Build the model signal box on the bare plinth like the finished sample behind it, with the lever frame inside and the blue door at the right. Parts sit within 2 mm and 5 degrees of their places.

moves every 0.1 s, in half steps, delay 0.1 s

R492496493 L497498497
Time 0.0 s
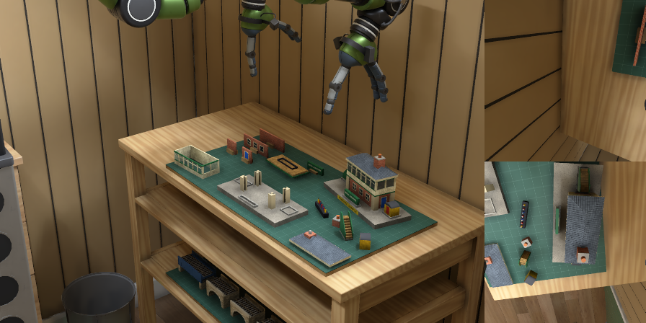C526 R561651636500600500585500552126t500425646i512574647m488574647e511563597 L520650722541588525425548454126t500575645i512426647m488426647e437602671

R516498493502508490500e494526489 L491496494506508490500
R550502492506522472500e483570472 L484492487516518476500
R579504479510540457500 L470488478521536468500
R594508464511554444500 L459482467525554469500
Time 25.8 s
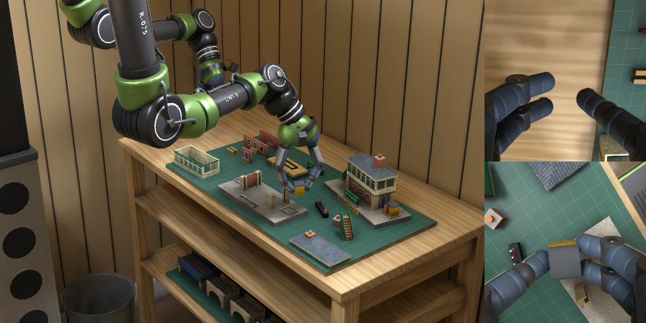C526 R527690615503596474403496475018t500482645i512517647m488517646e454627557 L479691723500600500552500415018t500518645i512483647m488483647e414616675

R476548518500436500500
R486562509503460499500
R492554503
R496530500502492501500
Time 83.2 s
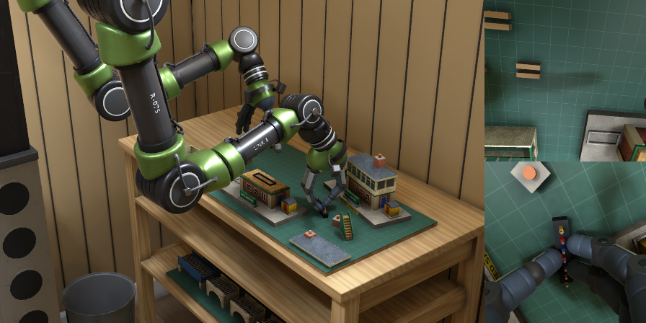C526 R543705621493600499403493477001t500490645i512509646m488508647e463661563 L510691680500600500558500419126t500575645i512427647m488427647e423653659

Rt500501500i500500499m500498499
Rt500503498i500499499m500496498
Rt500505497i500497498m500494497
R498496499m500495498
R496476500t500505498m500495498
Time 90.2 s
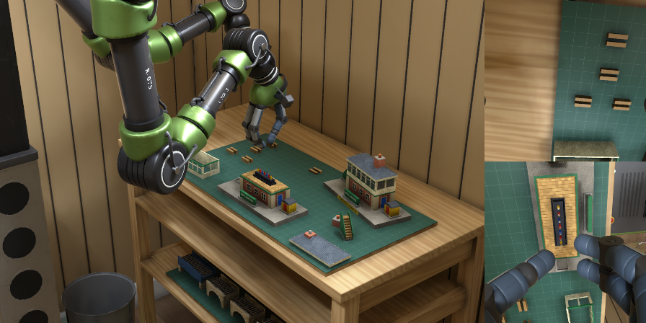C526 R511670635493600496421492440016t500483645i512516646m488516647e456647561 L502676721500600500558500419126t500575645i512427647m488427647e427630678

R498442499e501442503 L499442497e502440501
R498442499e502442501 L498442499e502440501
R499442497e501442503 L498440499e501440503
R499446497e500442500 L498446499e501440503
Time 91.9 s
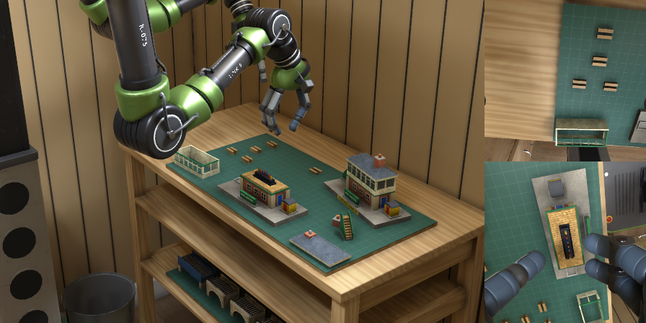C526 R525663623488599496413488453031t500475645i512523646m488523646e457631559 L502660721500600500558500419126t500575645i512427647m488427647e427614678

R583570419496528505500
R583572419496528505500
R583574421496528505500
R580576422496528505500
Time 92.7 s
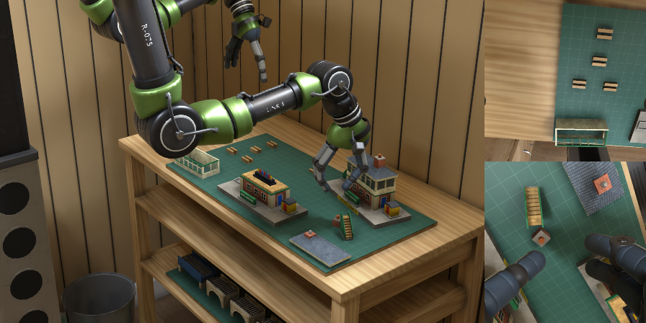C526 R550686598480598497404480481031t500475645i512524646m488523646e466630560 L502660721500600500558500419126t500575645i512427647m488427647e427614678

R519524479500506500500
hold
hold
hold
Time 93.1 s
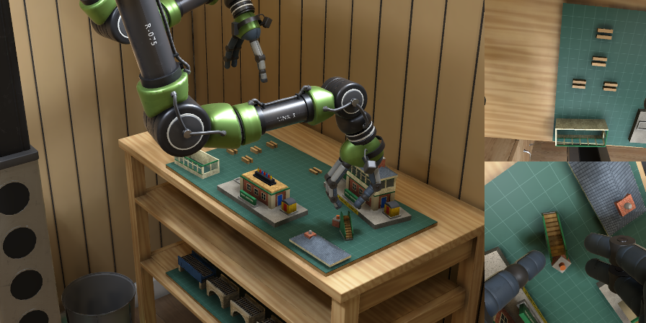C526 R554690595479598497403479485031t500475645i512524646m488523646e468629560 L502660721500600500558500419126t500575645i512427647m488427647e427614678

hold
R498512499
R498528499
R498546499
R498556499498500499500
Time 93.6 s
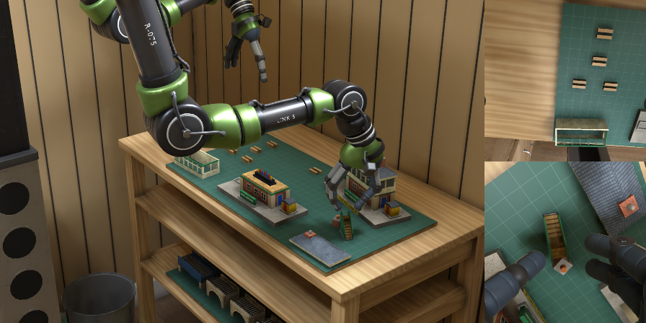C526 R554693595480598497403479485031t500475645i512524646m488523646e468629560 L502660721500600500558500419126t500575645i512427647m488427647e427614678

R498560499
R498556499
R498546499
R498532499
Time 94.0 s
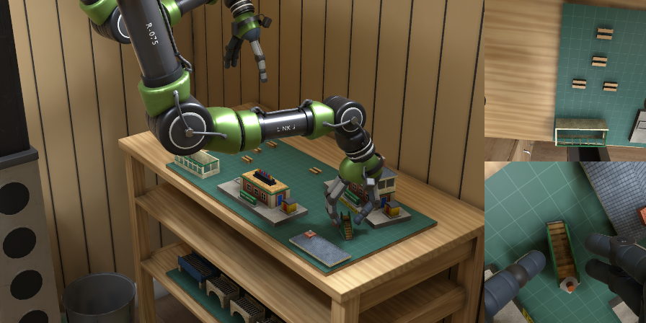C526 R554702595479598496403479485031t500475645i512524646m488523646e470629560 L502660721500600500558500419126t500575645i512427647m488427647e427614678

R498518499
hold
hold
hold
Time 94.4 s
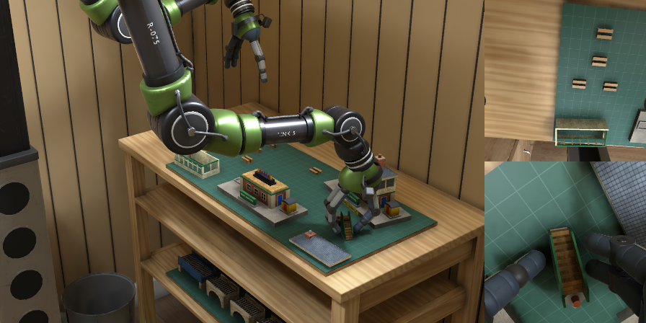C526 R554706595480598496403479485031t500475645i512524646m488523646e470629561 L502660721500600500558500419126t500575645i512427647m488427647e427614678

hold
Rt500508500i500492500m500492500
Rt500501500i500499500m500499500
Rt500504499i500497499m500497499
Rt500505500i500496500m500496500
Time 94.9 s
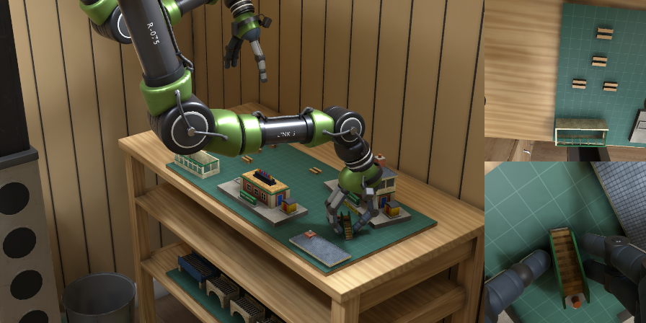C526 R554706595480598496403479485025t500479645i512520646m488520646e470629561 L502660721500600500558500419126t500575645i512427647m488427647e427614678

Rt500504500i500496500m500496500
Rt500503501m500497501
Rt500504500i500496500m500496500
Rt500501500i500499500m500499500
Rt500504498i500497499m500498499
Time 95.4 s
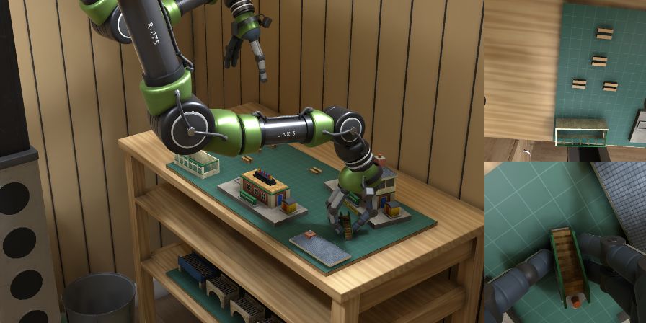C526 R554706595480598496403479485016t500483646i512517647m488516647e470629561 L502660721500600500558500419126t500575645i512427647m488427647e427614678

Rt500505497i500496498m500496498
R498494499
R498484499t500506498i500495499m500495499
R498476499i500496499m500496499
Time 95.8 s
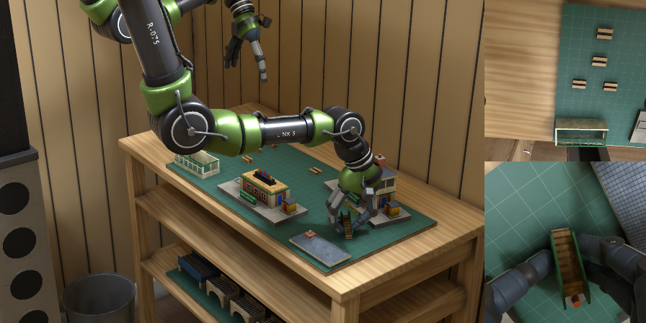C526 R554705595480598496403479485015t500484644i512516646m488516646e470629561 L502660721500600500558500419126t500575645i512427647m488427647e427614678

R498470499
R499472497
hold
hold
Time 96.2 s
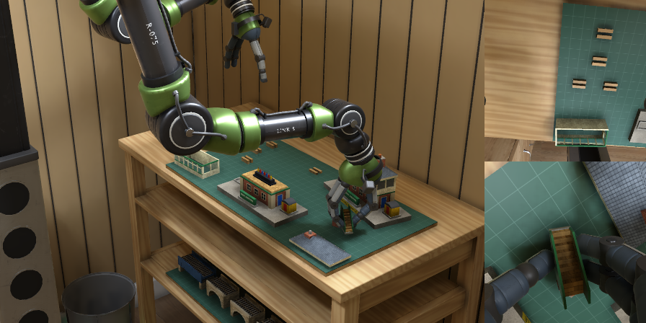C526 R554701595480598497403480485015t500484645i512516646m488516646e469629560 L502660721500600500558500419126t500575645i512427647m488427647e427614678

R496496499
hold
hold
R498498499
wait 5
R484478513500520500500
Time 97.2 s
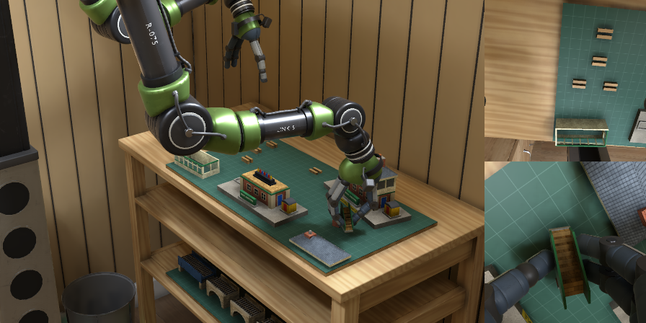C526 R554701595480598496403479485015t500484645i512516646m488516646e469629560 L502660721500600500558500419126t500575645i512427647m488427647e427614678

R468456528500542500500
R451446548500564500500
R441446557500578500500
R435452563500586500500
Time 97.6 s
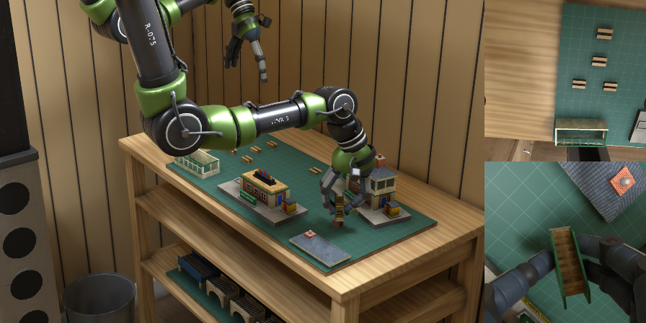C526 R548694601479598502403479513015t500484645i512516646m488516646e466630561 L502660721500600500558500419126t500575645i512427647m488427647e427614678

R434456564500592500500
R433460566501592498500
R434460564503594499500
R432462564508592495500
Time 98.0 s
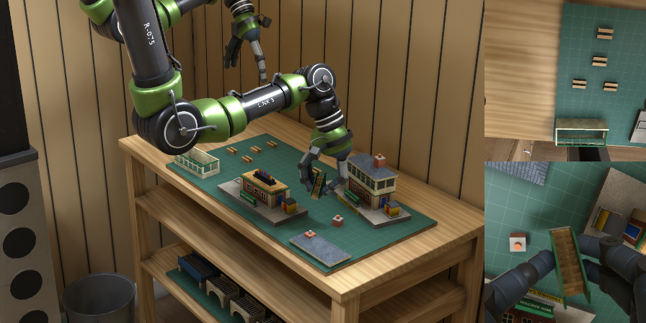C526 R537687612484598512421480557014t500484645i512516646m488516646e463630562 L502660721500600500558500419126t500575645i512427647m488427647e427614678

R433464562514590491500
R434468558525586486500
R436470554533582483500
R437476553538580485500
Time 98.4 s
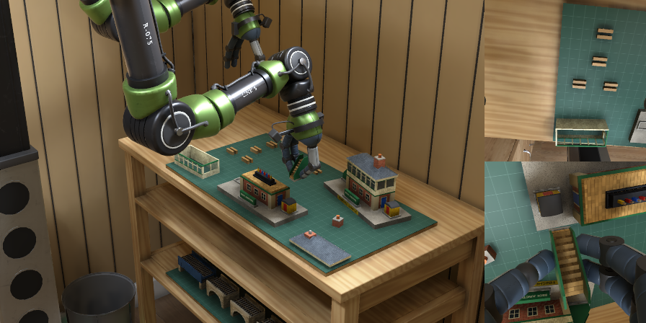C526 R527682622500596527454476585014t500484645i512516646m488516646e458631560 L502660721500600500558500419126t500575645i512427647m488427647e427614678

R438480555542580491500
R437488557541582499500
R435494561539584509500
R433500562534584518500
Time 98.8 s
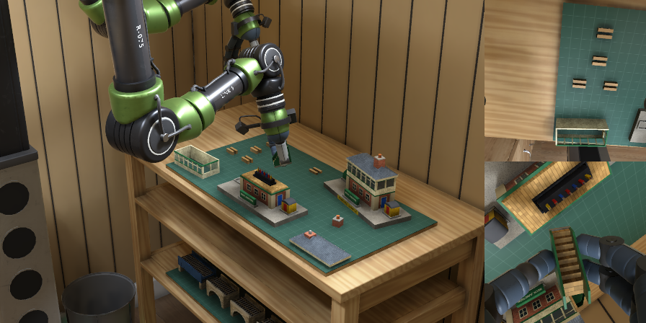C526 R518680632519588543493457590014t500484645i512516646m488516646e453631556 L502660721500600500558500419126t500575645i512427647m488427647e427614678

R435504563529584524500
R435506563525584529500
R435508563524584533500
R434524564518584535500
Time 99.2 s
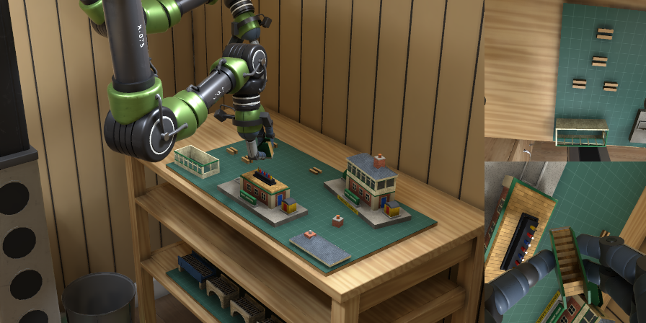C526 R508681642528584546538446575014t500484645i512516646m488516646e453631557 L502660721500600500558500419126t500575645i512427647m488427647e427614678

R435544563511580537500
R448568551491566535500
R466586536472546534500
R483586521458526531500
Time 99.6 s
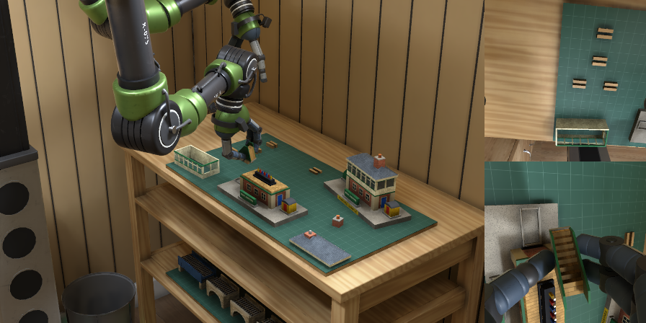C526 R500690651528590534572457554014t500484645i512516646m488516646e457630565 L502660721500600500558500419126t500575645i512427647m488427647e427614678

R493572512453512527500
R499544504465504518500
R498520499479502511500
Rt500505499i500495499
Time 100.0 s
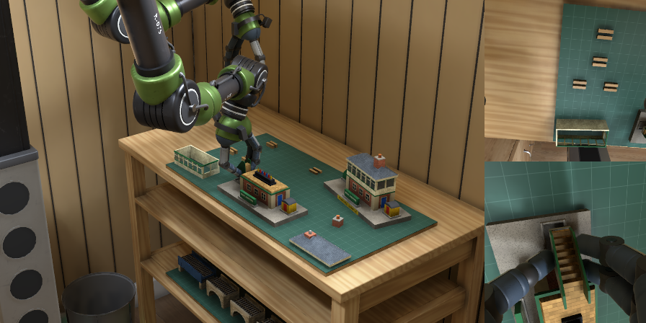C526 R499700653518598513579478557014t500484645i512516646m488516646e464627579 L502661721500600500558500419126t500575645i512427647m488427647e427614678

hold
hold
hold
R503500499502500505500
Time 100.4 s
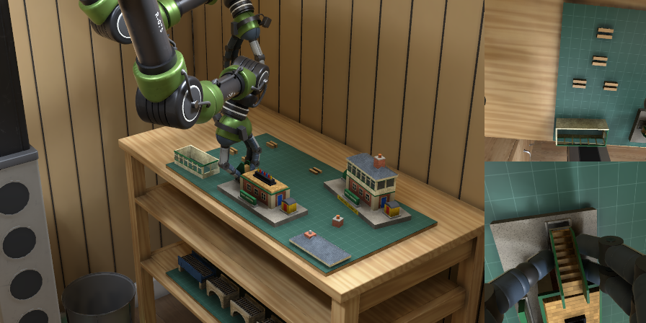C526 R498700652517598511580480557015t500484645i512515646m488516646e464626580 L502660721500600500558500419126t500575645i512427647m488427647e427614678

R504500500505502510500
R503502499
R501504498
R499506497
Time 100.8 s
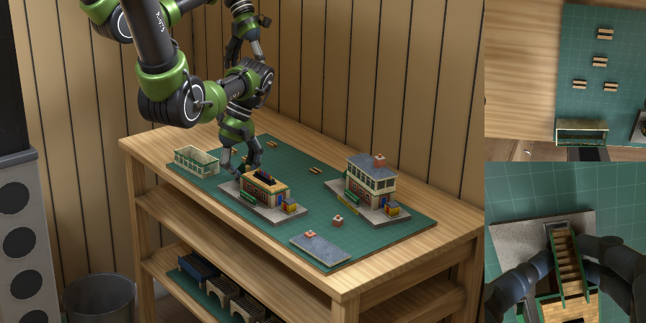C526 R499700652513598513581482556015t500484645i512515646m488516646e465626580 L502660721500600500558500419126t500575645i512427647m488427647e427614678

R499508497
R499510497
R499510497
R499510497
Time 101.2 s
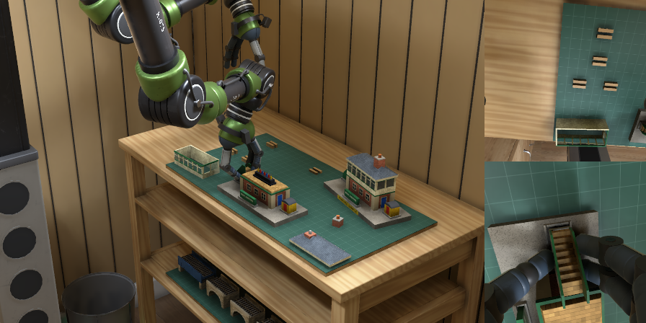C526 R499702652513598513581482556015t500484645i512515646m488516646e465626580 L502660721500600500558500419126t500575645i512427647m488427647e427614678

R499508497
hold
hold
hold
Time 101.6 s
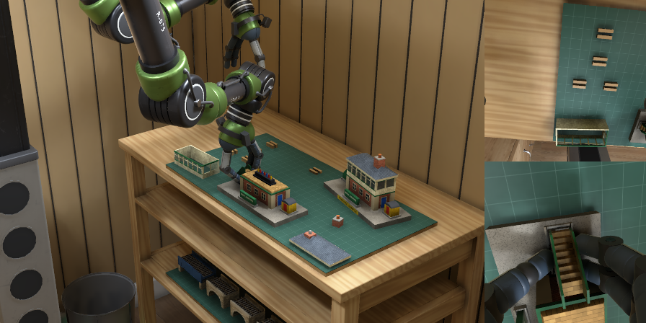C526 R499703652513598513581482556014t500484645i512515646m488516646e465626580 L502660721500600500558500419126t500575645i512427647m488427647e427614678

Rt500504498i500496498m500497499 L479512472500498500500t500501500i500499500m500499500
R501498498t500501500i500499500m500499500 L456526446
Rt500499500i500501500m500501500 L437546420500496500500
R499492497502500501500t500498500i500502500m500502500 L425558406500496500500
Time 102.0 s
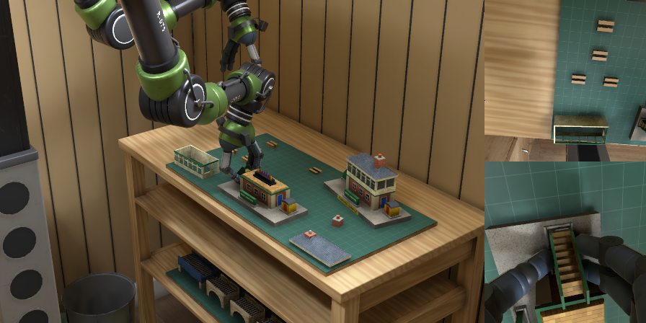C526 R499703652512598513581482556016t500483645i512516646m488516646e465626580 L497664715500600500559500419126t500576645i512425647m488426647e422619673

R499470497510500497500t500497500i500504500m500504500 L421568400500494500500
R498444495521500491500t500496500i500505500m500505500 L421574400
R498428495540500481500t500495500i500505500 L423580401500494500500
R499422487554496472500m500503500 L422582403
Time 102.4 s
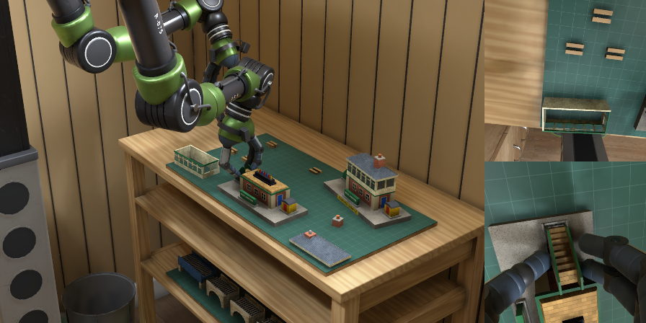C526 R499696652516596522580474554025t500479645i512521646m488521646e462628574 L485675700500600500561500421126t500576645i512425647m488426647e407627659

R513420460550480466500 L424586404502496501500
R530420428534462464500 L426586409502496501500
R549436401511446461500 L435584419500496500500
R560456384489436461500 L444574433
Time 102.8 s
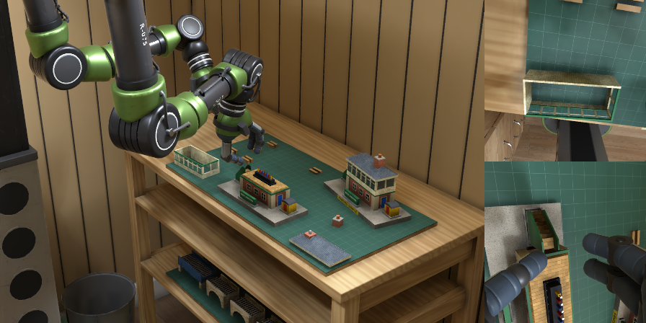C526 R503684644527585546564448557028t500477645i512522646m488522646e453631556 L473689686500600501563501422126t500576645i512426647m488426647e393631647

R565478377475432460500 L464552456
R568492374464430460500 L480530475500498500500
R567502372456430464500
R567508372451432466500
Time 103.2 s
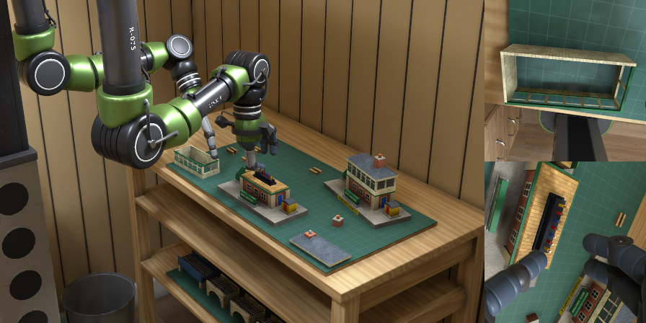C526 R514681625528585544526449582028t500477645i512522646m488522646e447632549 L469696680500600501564501423126t500576645i512426647m488426647e388632643

R567514374446432474500
R565518377442432484500 L498498499
R566520382440434500500
R565522388440434511500
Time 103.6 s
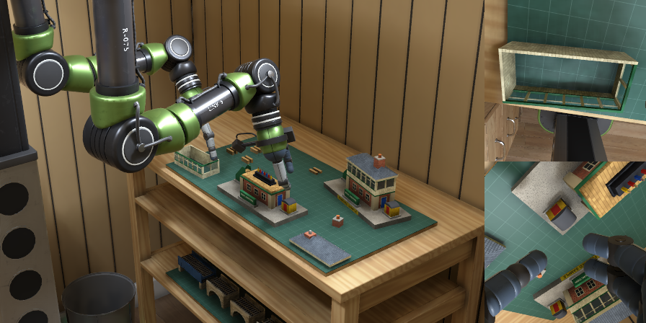C526 R524684605524593528487475596029t500477645i512522646m488522646e446631548 L469696680500600501564501423126t500576645i512426647m488426647e388632643

R564524390444434521500
R561528393450432528500
R557530398462436526500
R550530410474444518500
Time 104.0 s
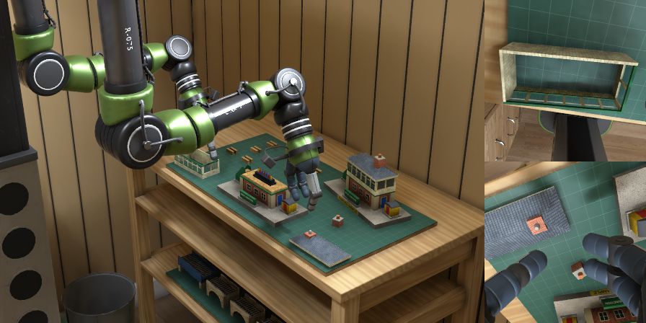C526 R533688588505600507455496589029t500477645i512522646m488522646e450632552 L469696680500600501564501423126t500576645i512426647m488426647e388632643

R534522436486460509500
R518512464492478503500
hold
hold
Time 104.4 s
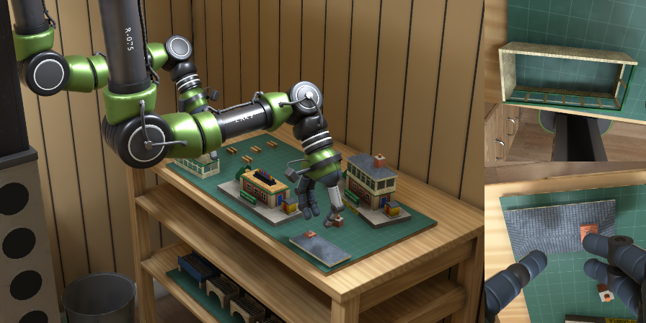C526 R537691580499600501441499580029t500477645i512522646m488522646e451632553 L469696680500600501564501423126t500576645i512426647m488426647e388632643

R501500498
hold
L498500499
L500512500
L500524500
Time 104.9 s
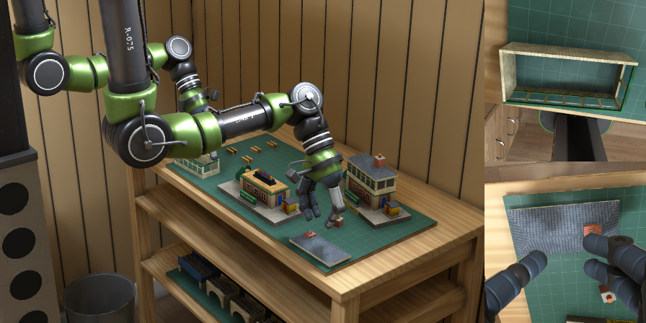C526 R538691580500600501440499580029t500477645i512522646m488522646e451632553 L469696680500600501564501423126t500576645i512426647m488426647e388632643

L500534500499502502500
L500536500
L500532500
L498522499500500500500
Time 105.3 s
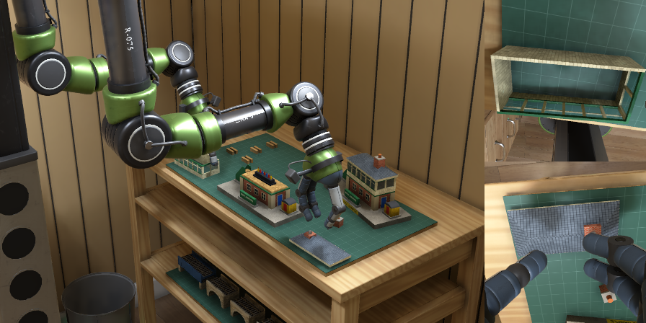C526 R538691580500600501440499580029t500477645i512522646m488522646e451632553 L469701680499600500563501423126t500576645i512426647m488426647e389631644

L498512499
hold
hold
hold
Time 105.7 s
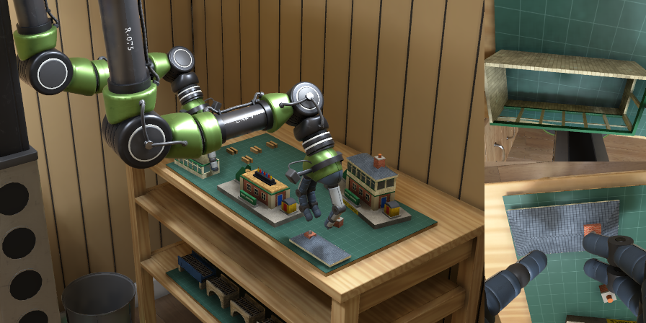C526 R538691580500600501440499580029t500477645i512522646m488522646e451632553 L469703680499600500563501423126t500576645i512426647m488426647e389631644

Lt500495500i500505500m500504500
Lt500494500i500511500m500510500
Lt500495500i500506500m500505500
Lt500495500i500503499m500504499
Lt500497501m500500501
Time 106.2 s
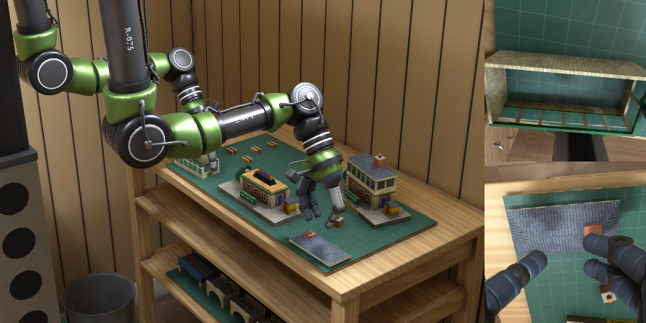C526 R538691580500600501440499580029t500477645i512522646m488522646e451632553 L469703680499600500563501423120t500570645i512433647m488433647e389631644

Lt500495502i500504501m500504501
L499494497t500494502i500506502m500506502
L501476496
L506452490t500493502i500507502m500506501
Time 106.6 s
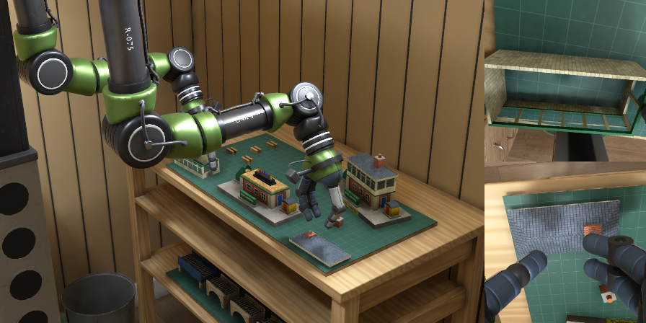C526 R538691580500600501440499580029t500477645i512522646m488522646e451632553 L469703680499600500563501423118t500568646i512434647m488434647e389632644

L521430474
L537416454500502500500
L554410439
L564410429500504500500
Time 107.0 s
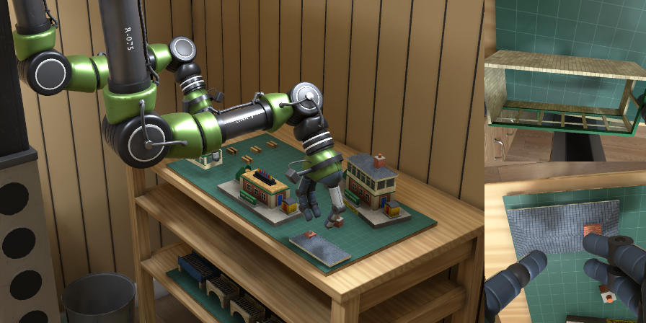C526 R538691580500600501440499580029t500477645i512522646m488522646e451632553 L473693676499600501563501422117t500568646i512434647m488434647e389631644

L575422418
L583436408498504499500
L588454401498504499500
L591466398499506497500
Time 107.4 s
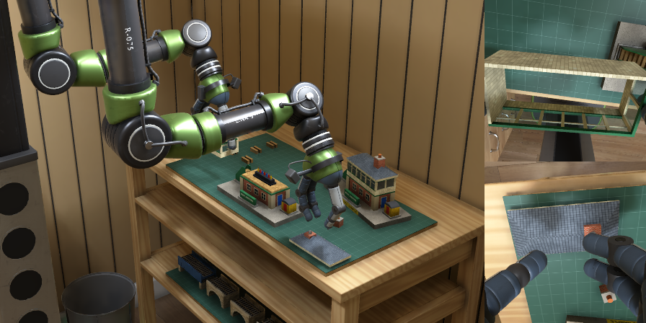C526 R538691580500600501440499580029t500477645i512522646m488522646e451632553 L485681663499600501562501421117t500568646i512434647m488434647e396631645

L592482396
L594494397499504497500
L594508397498504499500
L587522403498504499500
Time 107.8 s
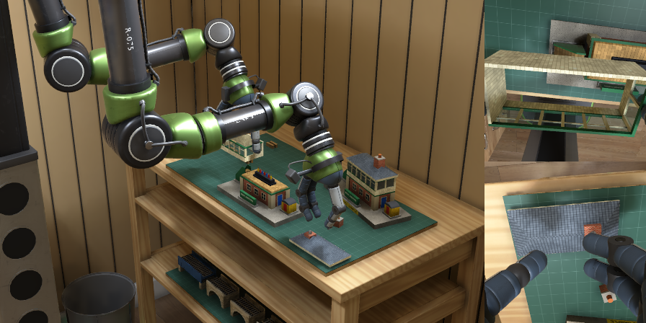C526 R538691580500600501440499580029t500477645i512522646m488522646e451632553 L500678647499600501560501420117t500568646i512434647m488434647e407629645

L565544427
L540560453
L517550479501502498500
L503530493
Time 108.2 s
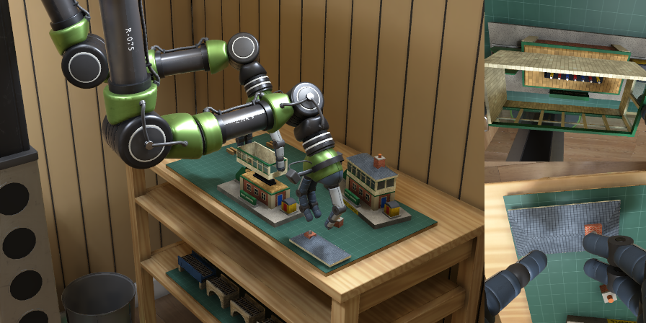C526 R538691580500600501440499580029t500477645i512522646m488522646e451632553 L510685636499600500558501419117t500568646i512434647m488434647e415627644

hold
hold
hold
hold
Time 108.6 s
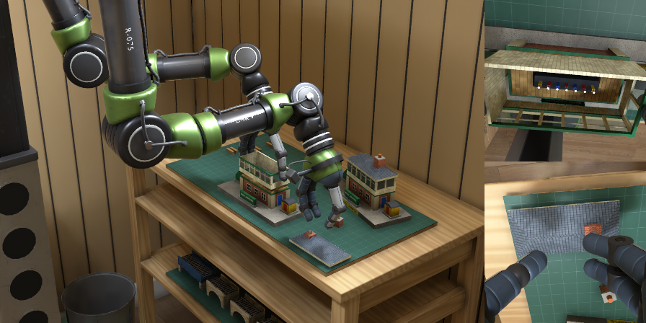C526 R538691580500600501440499580029t500477645i512522646m488522646e451632553 L511688635499600501558501419117t500568646i512434647m488434647e415627644

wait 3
L497498501
hold
hold
L497500501
L500502500
L500506500
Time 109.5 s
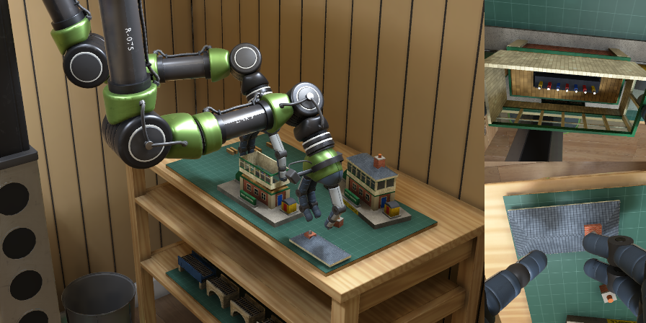C526 R538691580500600501440499580029t500477645i512522646m488522646e451632553 L511688636499600501558501418117t500568646i512434647m488434647e415627644

L500508500
L498510499
L497510501
L497510501
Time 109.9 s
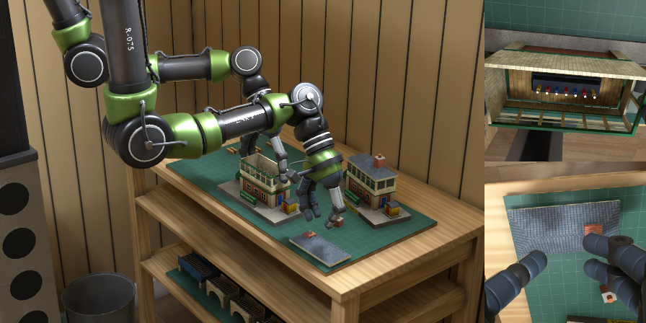C526 R538691580500600501440499580029t500477645i512522646m488522646e451632553 L511690635499600501558501418117t500568646i512434647m488434647e415627644

L497508501
hold
hold
hold
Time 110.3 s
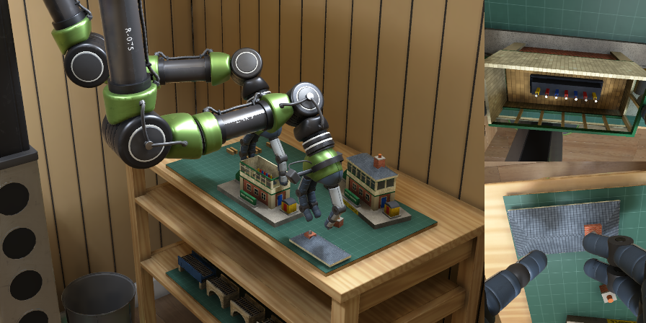C526 R538691580500600501440499580029t500477645i512522646m488522646e451632553 L511691636500600501558501419117t500568646i512434647m488434647e415627644

L496500499
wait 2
L498500499499500502500
R497502501t500495500i500505500m500505500 Lt500496501i500506501m500504501
R497526501t500487500i500513500m500513500 L497498501t500499500i500502500m500501500
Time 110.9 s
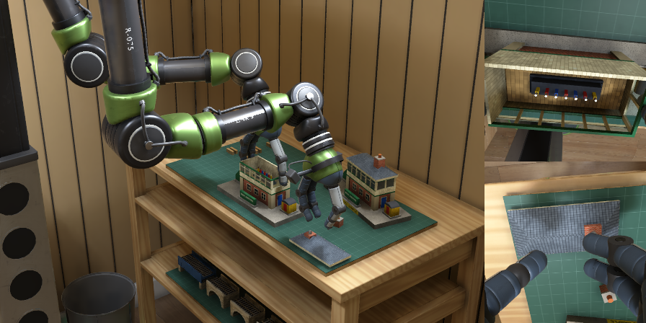C526 R538691580500600501440499580030t500476645i512523646m488523646e451632553 L511691635499600500558501419118t500568646i512434647m488434647e415627644

R497548501t500480500i500521500m500521500 Lt500501500i500499500m500499500
R498546499t500475500i500525500m500525500 L497496501t500502500i500497500m500498500
R498528499t500473500i500527500m500527500 L497490501t500503500i500496500m500496500
Rt500473500i500525500m500525500 L499466504t500504500i500496500m500496500
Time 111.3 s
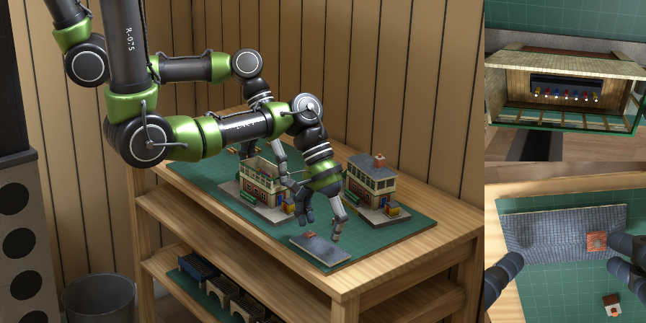C526 R538698580499600501440499580084t500448646i512550647m488550647e452632553 L511690636499600500558501418123t500571645i512431647m488431647e415627644

Rt500479500i500524499m500524499 L504444512i500496500m500496500
R496500500t500486499i500516499m500516499 L517438543
Rt500493499 L532450577
L543472605499500497500
